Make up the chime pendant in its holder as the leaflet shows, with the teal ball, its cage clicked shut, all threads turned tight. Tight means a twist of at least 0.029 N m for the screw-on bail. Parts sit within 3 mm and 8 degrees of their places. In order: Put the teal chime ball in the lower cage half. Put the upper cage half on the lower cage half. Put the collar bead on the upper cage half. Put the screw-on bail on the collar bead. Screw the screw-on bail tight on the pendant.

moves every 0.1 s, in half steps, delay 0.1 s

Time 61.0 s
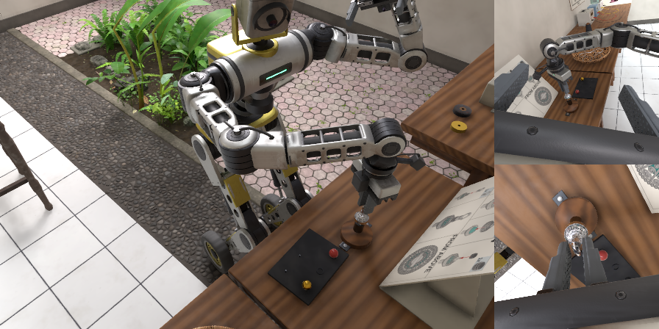C546 R562678387500600500540500408015e491635393 L569601470462519410420542543110e622655520

hold
R500500500500500500485
hold
hold
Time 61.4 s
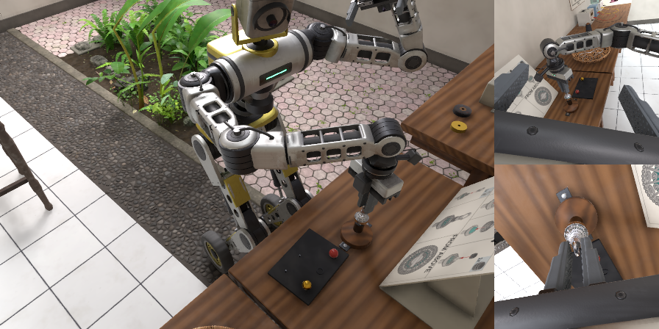C546 R562678387500600500549500413004e491635393 L569601470462519410420542543110e622655520

hold
R500500500500508500500
R500500500500542500500
R500500500500580500500
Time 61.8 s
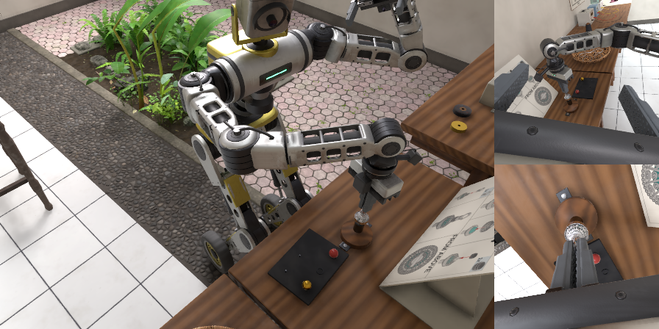C546 R562678387500600500547500412003e491635393 L569601470462519410420542543110e622655520

R500502500500600500500
R500502500500602500500
R500502500500602500500
R500502500500602500500
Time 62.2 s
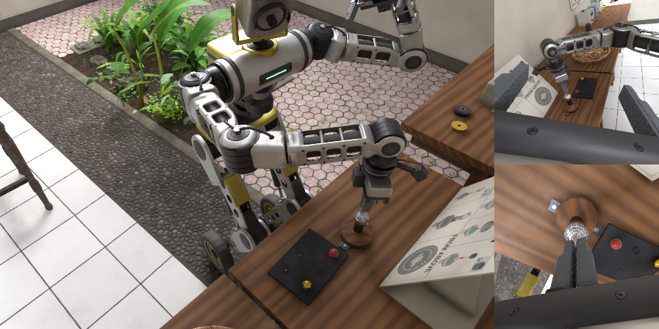C546 R562678387500600500484500401003e491635393 L569601470462519410420542543110e622655520

R500502500500602500500
R502504499500604500500e496492501
R502504499500604500500
R500504500500602500500
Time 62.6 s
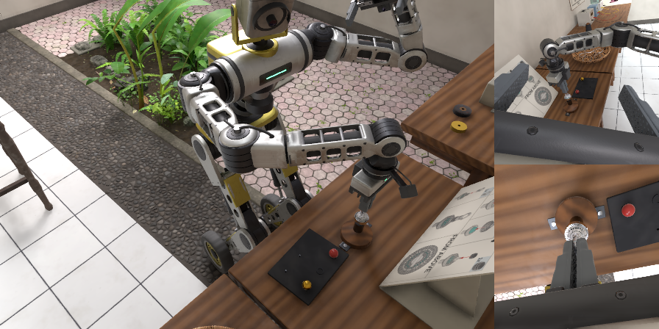C546 R562678387500600500421500439003e491634393 L569601470462519410420542543110e622655520

R500504500498602501500
R499506498498604501500
R499506498500604500500
R499506498500596500500
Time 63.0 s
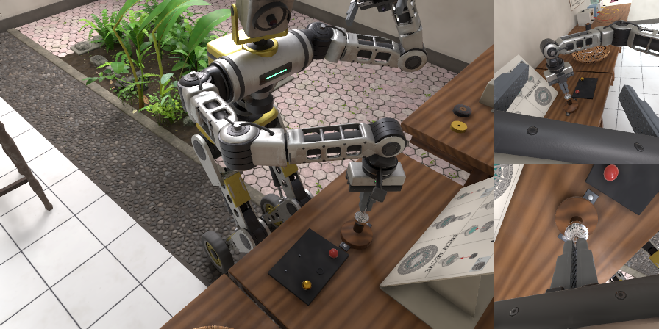C546 R562678387500600500400500510003e491633393 L569601470462519410420542543110e622655520

R499506498500562500500
hold
hold
hold
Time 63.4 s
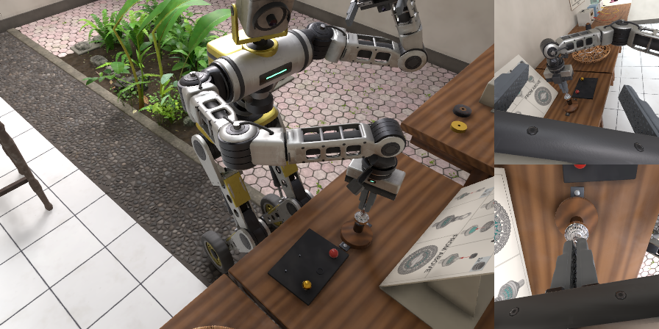C546 R562678387500600500415500553003e490632393 L569601470462519410420542543110e622655520

R501504498500484500500
R501500498500472500500
R499500498500476500500
hold
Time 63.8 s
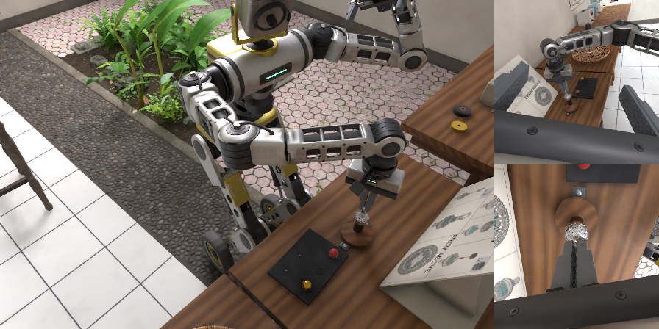C546 R562678387500600500411500545003e491632393 L569601470462519410420542543110e622655520

R500500500
hold
R500500500498500501527
hold
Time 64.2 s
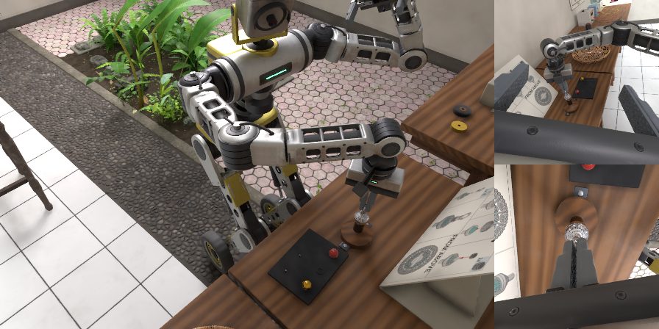C546 R562678387500600500409500541003e490632393 L569601470462519410420542543110e622655520

hold
hold
hold
hold
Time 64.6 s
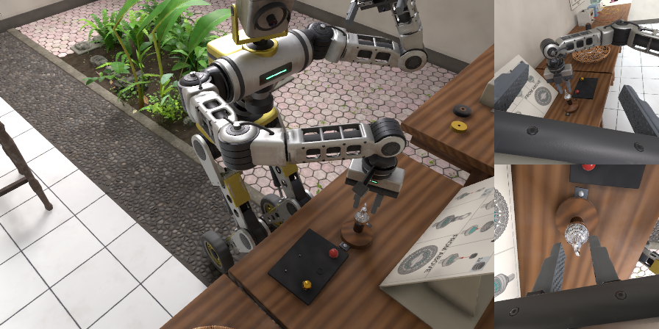C546 R562678387500600500409500541030e490632393 L569601470462519410420542543110e622655520

R500484500
R500466500500500500503
R493448506497500495500
R483444513492500488507
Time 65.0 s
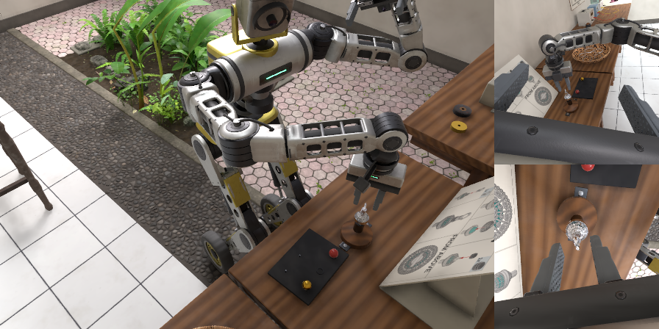C546 R562673387500600499409500541033e491631394 L569601470462519410420542543110e622655520

R468454521484500478500
R458468530477500469500
R450474536474500464508
R443472540472500458500
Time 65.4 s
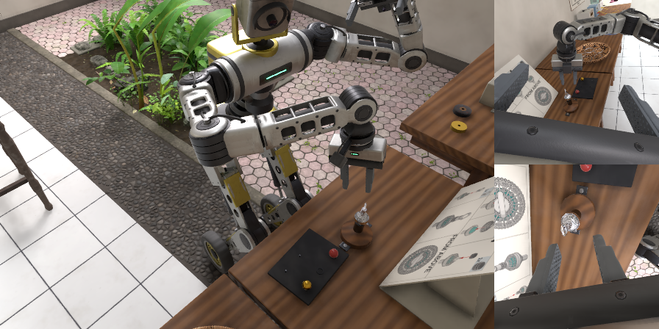C546 R554664392518597486411523539048e477626390 L569601470462519410420542543110e622655519

R444474540473500460505
R454478535477500467500
R466484528483498476500
R476488519490498484500
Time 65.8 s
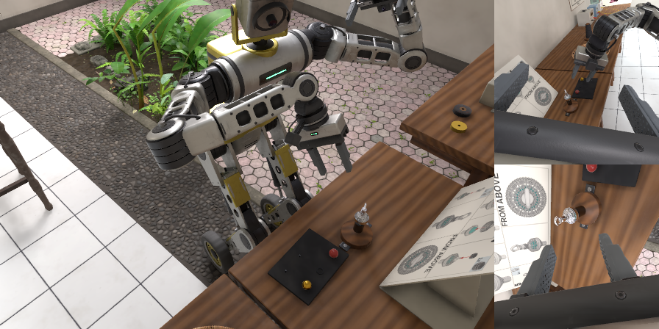C546 R544659400544584468422553532053e457626388 L569601470462519410420542543110e622655519

R486494510494500491500
R495498505497500497500
R500500500500500500503
R500500500500500500500
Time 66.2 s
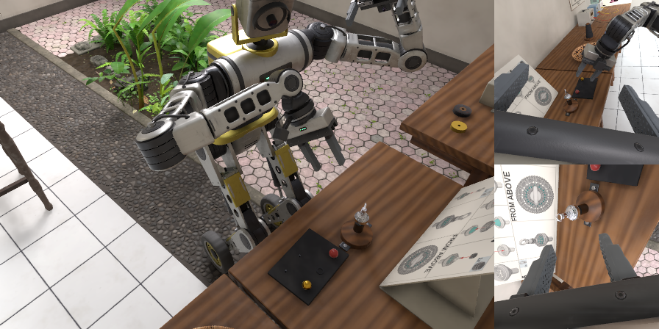C546 R541658402549580464425559529053e451627389 L569601470462519410420542543110e622655519

hold
hold
hold
hold
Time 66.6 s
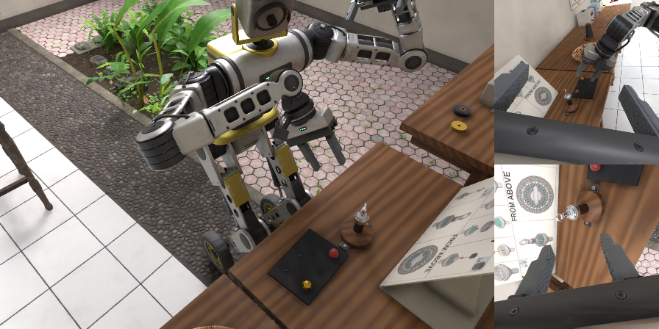C546 R541658402549580464425559529056e451627389 L569601470462519410420542543110e622655520

hold
hold
hold
hold
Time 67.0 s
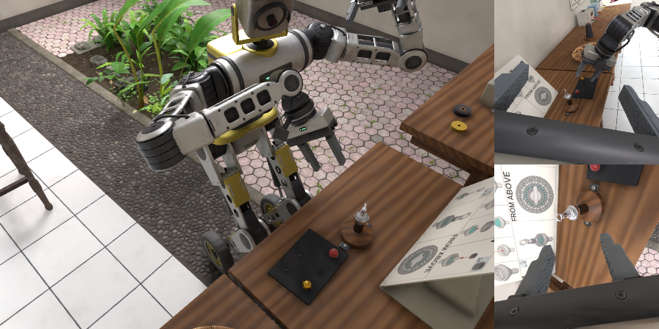C546 R541658402549580464425559529056e451627389 L569601470462519410420542543110e622655520

hold
hold
hold
hold
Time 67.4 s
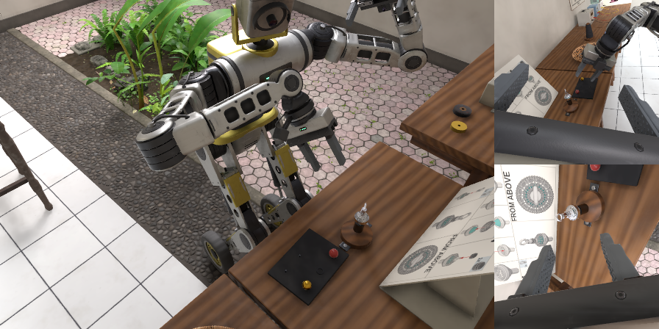C546 R541658402549580464425559529056e451627389 L569601470462519410420542543110e622655520

done
